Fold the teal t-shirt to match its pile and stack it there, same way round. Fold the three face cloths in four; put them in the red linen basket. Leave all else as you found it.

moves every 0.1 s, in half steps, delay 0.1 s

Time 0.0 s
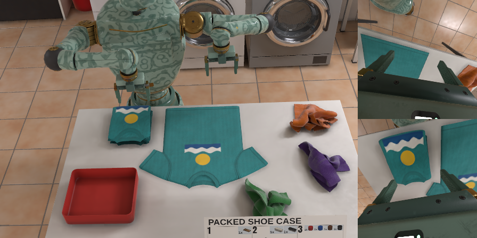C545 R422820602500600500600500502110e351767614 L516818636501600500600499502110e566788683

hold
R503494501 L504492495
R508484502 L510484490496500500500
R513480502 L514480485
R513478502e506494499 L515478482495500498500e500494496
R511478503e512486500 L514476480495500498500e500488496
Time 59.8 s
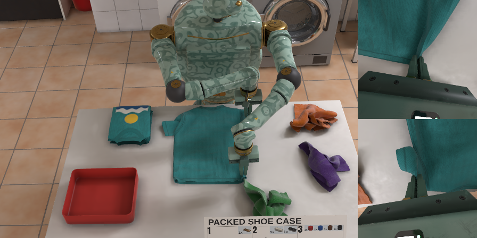C545 R540849601500600500400500501004e468799591 L529856528503600493600497499004e576787584

R469480502 L485490502495500498500
R466482501 L485492502495500498500
R463482500 L485490502495500498500
R463486500e466498496 L485492502495502498500
R462490501e464502497 L482494501494502497500
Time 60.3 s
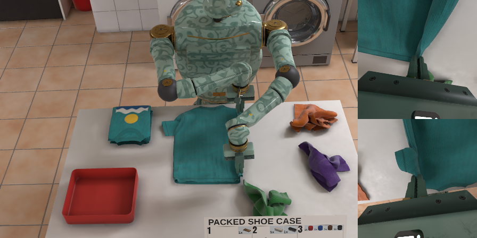C545 R531843601500600500400500501004e460795589 L526853528505599488600495499004e574784584

R460492502 L482494501494500497500
R459492500 L482494501495500498500
R461496499 L482498501495500498500
R462502501 L482500501495500498500
R460504502 L482500501495500498500
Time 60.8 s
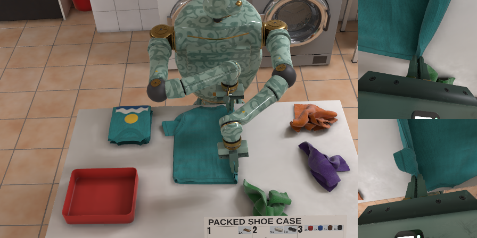C545 R520841601500600500400500501004e449795589 L521852528507598482600493499004e570783584

R460506502 L483500503494502497500
R462510501 L485502502494502497500
R466514501 L485502502495500498500
R468514500 L485504502495500498500
R468514500 L485504502495500498500
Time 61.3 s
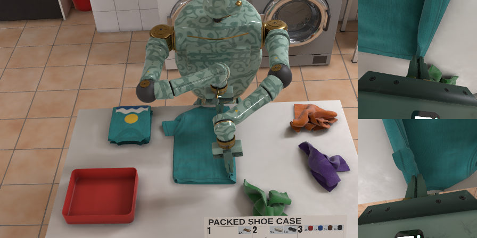C545 R510844601500600500400500501004e439796590 L516853528509597477600491499004e567783584

R470518501 L487506501495500498500
R476522502 L489508501494502497500
R478524501 L491508500494502497500
R478524501 L491508500495500498500
R484526500 L494508501495500498500
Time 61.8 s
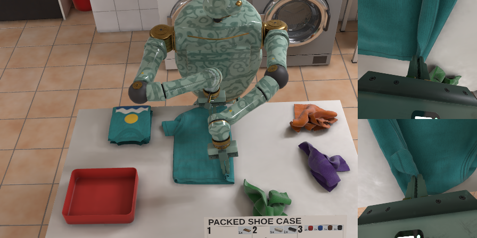C545 R502849601500600500400500501004e430800593 L513855528511595471599488499004e564784585

R491526500 L495508503495502498500
R494526501498500501500 L497508502494502497500
R492526502 L498508501494500497500
R494516501 L498506501
L498502501
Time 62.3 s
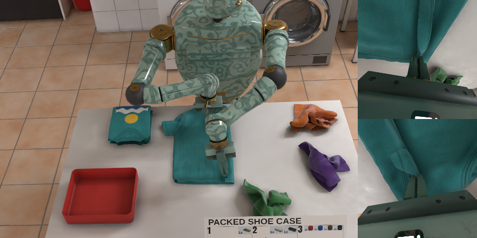C545 R499857601500600500400500501004e427804595 L512857528513593466599486499004e562784585

hold
hold
R498502501 L496502500
R497506499500500500510 L493506499500500500510
R495504498500500500506 L493504499500500500506
R491500500500500500504 L493502499498500501504
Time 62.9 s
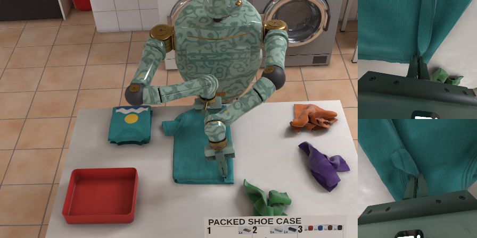C545 R498858601500600500400500501014e426804595 L511858528513593466599486499013e561785585

R492498502 L491498500
R491500500500500500509 L492498502500500500514
R491500500 L491500500
R491498500 L491498500
R492488502 L494490501
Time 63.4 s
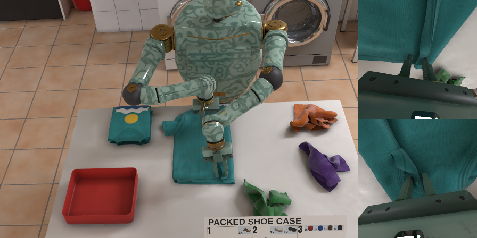C545 R496858601500600500400500501026e424804596 L508858528513593466599486499026e559786585

R492480502500500500504 L494482501500500500504
R493476499 L494478501
R490474499500500500503 L494474501500500500504
R484458495 L498458508503500505500
R474440491500500500504 L501440518506500510503e530454499
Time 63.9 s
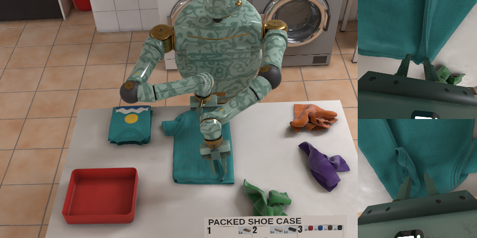C545 R494853601500600500400500501033e422801597 L507854528513593466599486499034e557784586

R472432491 L504430523507500512500
R472432491500500500503 L502430524509500511503
R469432490 L504432523509500511500
R471436489 L505436520509498511500
R483460494 L503458514
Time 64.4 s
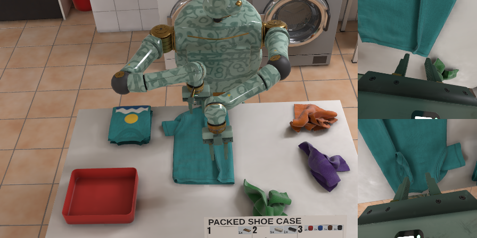C545 R486836598500600500400500501040e414789599 L507836533503596472600497498040e566772586

L498486505502500503500
R500500500 L500500500
hold
R501498502 B500499500
B500492500
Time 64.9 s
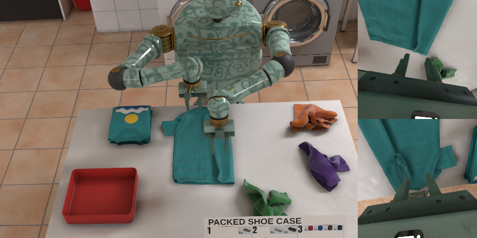C545 R484831597500600500400500501040e412786600 L507831535499597474600500499040e569770586

B500480500
B501467500
B501457500
B501450500
B500449501
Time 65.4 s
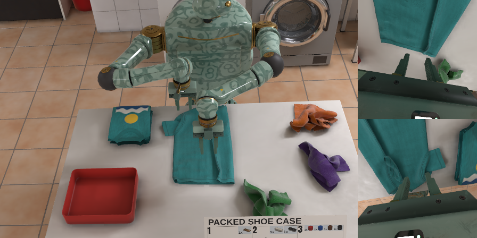C545 R468831597500600500400500501040e393786601 L491831535499597474600500499040e550770587

B500453501
L501498502 B501461500
B501473500
B500487500
hold
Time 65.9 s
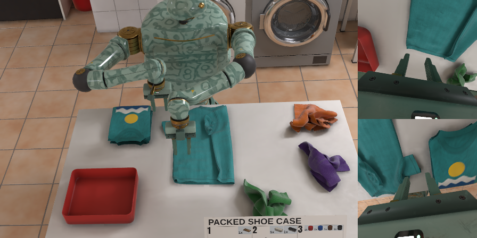C545 R447831598501600500400501501040e376786601 L471831536500597474600500499040e533770587

hold
hold
hold
hold
hold
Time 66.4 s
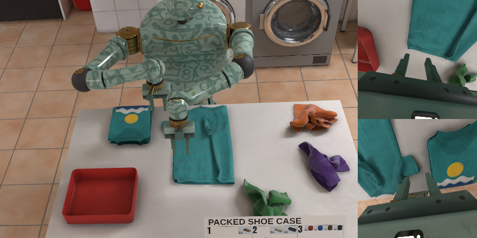C545 R447831598500600500400500501040e376786601 L470831536500597474600500499040e532770587

R479496475497500499500 L525494532504500500503
R455494449496500500500 L550488564509500500500
R448492440494500501500 L561486576512500500500
R449492439494500501500 L561486576513500499500
R448494440494500501500 L560488574513500499500
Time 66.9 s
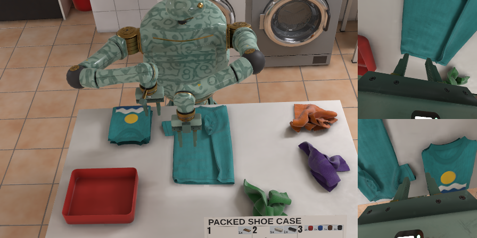C545 R438830587500600497400500501040e368784607 L481829548499598480600501499043e548764590

R448494440493500499500 L560488574513500499503
R448494440493500499500 L561486576513500499500
R456494438494500501500 L553486578513500499500
R489496432492500502500 L517494575511500499500
R525502426491500500500 L480502571508500498500
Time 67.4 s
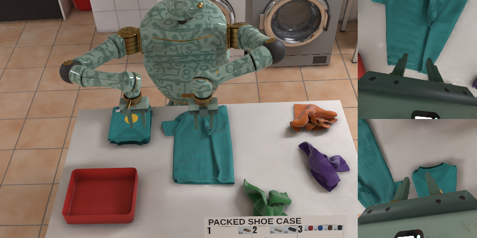C545 R425829570500600492400500501040e364782610 L495826568499600490600501499046e563759596

R542506424491500500500 L463506569508500498500
R545504422491500500500 L459504569509500500500
R546502423490500499500 L459504569507500501500
R546504423490500499500 L459504569507500501500
R546506423490500499500 L459504569507500501500
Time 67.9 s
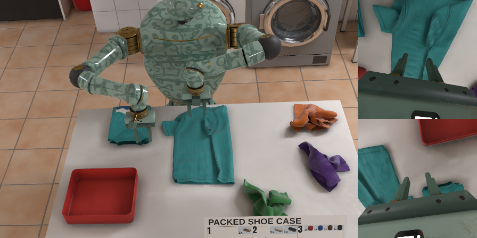C545 R435830549500599485400500501040e379782599 L485827587500600497600500499046e553754595

R548506427491500500500 L458506563
R554512449 L447510541503500501500
R562518472 L437512519
R565522484502500499500 L433514508
R566522486 L432514506
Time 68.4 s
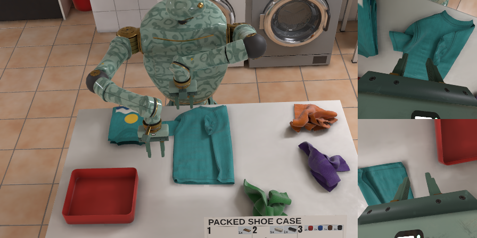C545 R447833535499598481400499501040e393784593 L472830598500600500600500499046e541753594

R566522486502500499500 L432514506
R559520487 L437512506
R537512493 L461508504
R512504498500500500500 L485502502
hold
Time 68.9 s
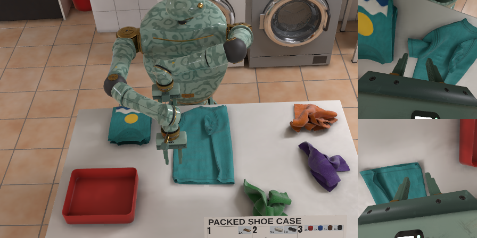C545 R462838531500598483400500501040e410786590 L456833599500600500600500499046e525756594

R501498502
hold
hold
R502520503506500499497 L502528499
R503544505513500499493 L502556499
R504556507516500500500 L502568499
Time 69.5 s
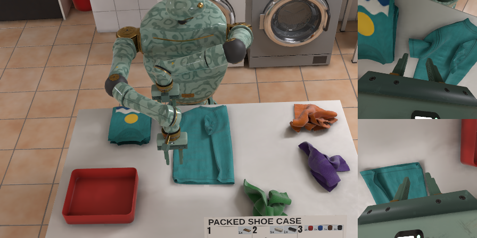C545 R463840531500599485400500501037e411787590 L456836599500600500600500499046e524757593

R504552507514500501497 L502566499
R504550507513500499500 L503566501
R506548506513500499500 L502562499
R505538504509500500500 L502544499e497538490
R501522502 L500522500e497522495
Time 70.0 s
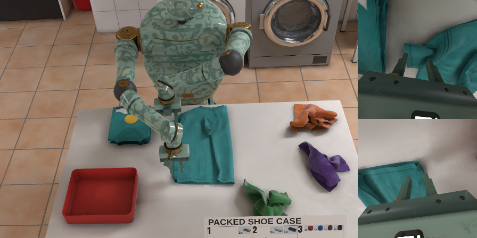C545 R464855532500600499400500501030e419795590 L457854599500600500600500499046e521768589

R498514501 L499512503500500500500
R498514501 L499510503
R500516500 L500512500
R501514502 L500512500
R501508502 L501506502
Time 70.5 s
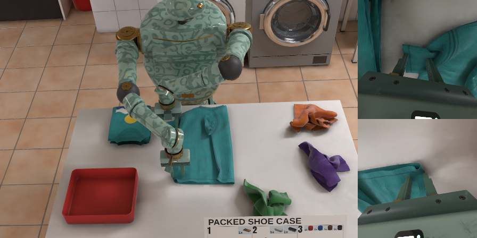C545 R464860532500600500400500501030e420798590 L457859599500600500600500499046e520772589

hold
hold
R501502502500500500497 L500502500500500500496
R503502501500500500492 L500502500500500500490
hold
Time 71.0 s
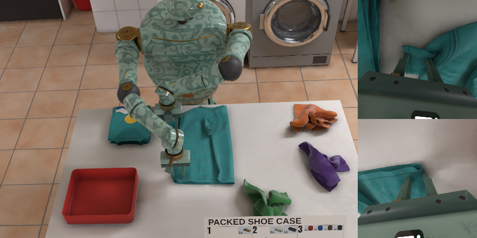C545 R464861532500600500400500501022e421798590 L456860599500600500600500499036e521773588

R503502501 L502502499500500500497
hold
R503502501500500500497 L501502502499500498496
R504502502
R504502502500500500497 L502502499500500500496
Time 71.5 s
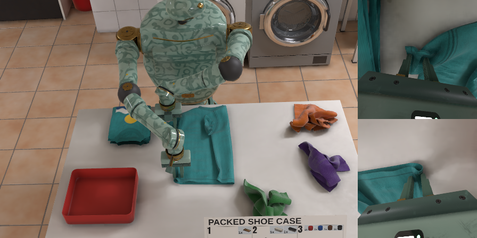C545 R464861532500600500400500501019e421798590 L456860599500600500600500499029e521773588

L502502499
R503502501500500500497 L502502499500500500496
R503502501 L500502500
R503502501500500500497 L501502502499500498496
R503502501
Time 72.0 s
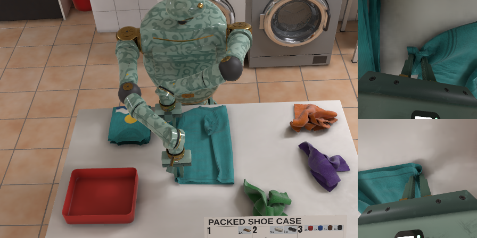C545 R465861533500600500400500501011e422798590 L456860599499600500600501499018e521773588

R503502501 L502502499499502498495
hold
R503504501501500502497 L501502502500500500497
R504504500
R504504502500500500500 L500504500500500500497
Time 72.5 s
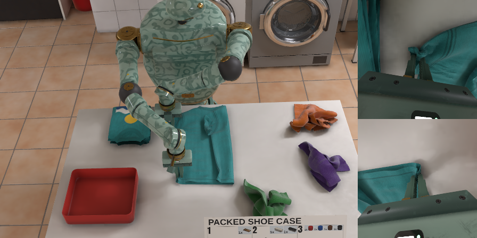C545 R466861532500600500400500501006e423798590 L457860599500600500600500499011e521773588

R504504502
R503504501500500500497 L500502500500500500497
hold
R503504501
R504504502
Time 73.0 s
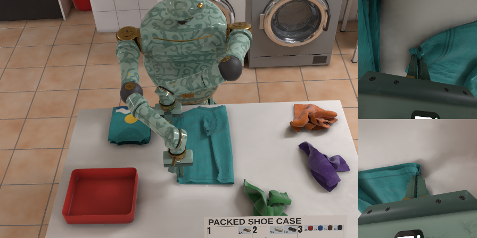C545 R466861532500600500400500501004e423798590 L456860599500600500600500499004e521773588

hold
R503504501 L502504499499500498490
hold
hold
hold
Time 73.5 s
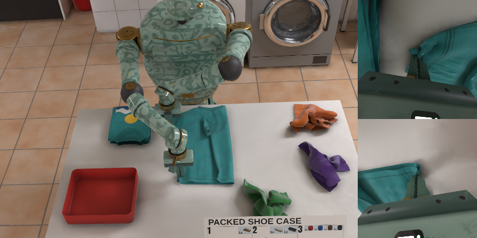C545 R467861533500600500400500501004e424798590 L457860599500600500600500499004e520773588

R503496501 L504490502
R504488502497500499500 L505474504
R505482502 L505466504
R504480502497500499500 L505466504
R505484502496500500500 L511468503
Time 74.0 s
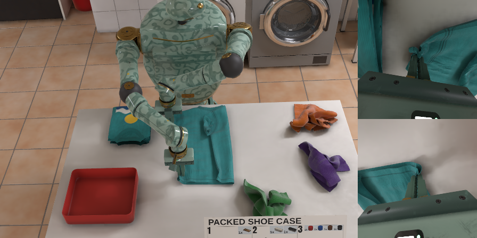C545 R467859533500600498400500501004e423797590 L457855599500600500600500499004e522769589

R507488501 L516470500
R507488501497500499500 L519472501
R507488501497500499500 L522472502
R507490501496500500500 L524474502
R510492501496500500500 L526478501
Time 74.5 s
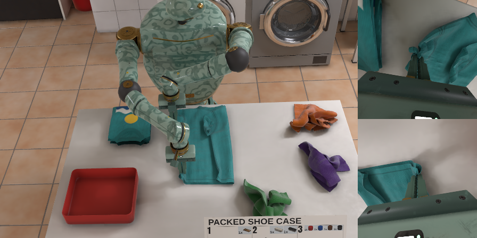C545 R470855533500600495400500501004e422795590 L463846599500600500600500499004e529762590

R510492501496500500500 L528480500500500500500
R512492500 L531480501
R512492500497502499500 L532484500
R513494502496502500500 L533490502
R513496502496500500500 L533492502
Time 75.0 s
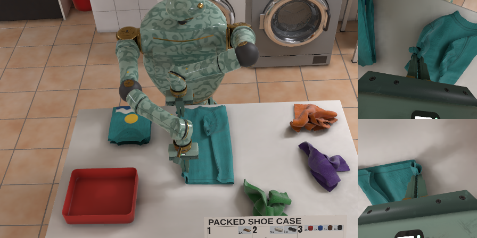C545 R472853532500600492400500502004e423794590 L470842599500600500600500499004e536759591

R513496502 L533492502
R514496501497500499500 L535494501
R514498501496500500500 L535500501
R512500500496500500500 L533502502
R512500500496500500500 L533504502
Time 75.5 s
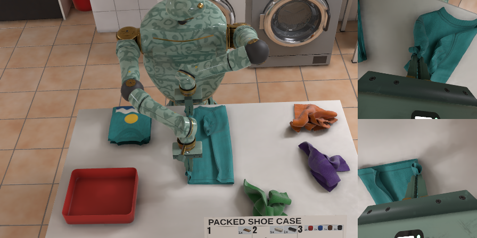C545 R476853532500599488400500502004e425794590 L481841599500600500600500499004e547758592

R512500500 L531506501
R512502500497500499500 L529510502
R510504501496500500500 L528514500
R510504501496500500500 L528514500
R510504501497500499500 L526516501
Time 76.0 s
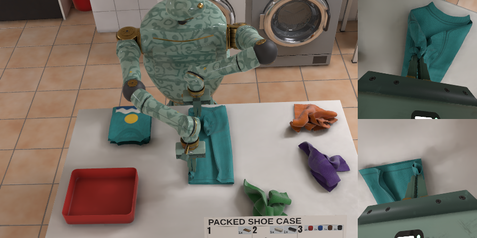C545 R479854532500599485400500501004e426795590 L488844599500600500600500499004e553759593

R508506502497500499500 L522518502e522518499
R505506502496500500500 L517520502e519522496
R505506502496500500500e501512502 L517522502
R505508502 L514524501
R504508500497500499500 L510524501
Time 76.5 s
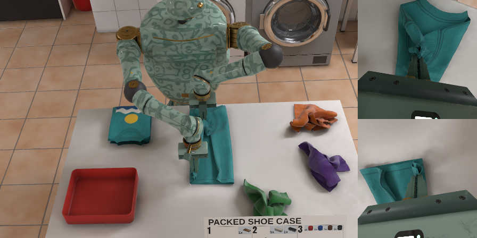C545 R481856532500598482400500501004e428797591 L494850599500600500600500499004e559765592

R503506501496500500500 L507524501
R501506502496500500500 L505524502
L503514501
hold
hold
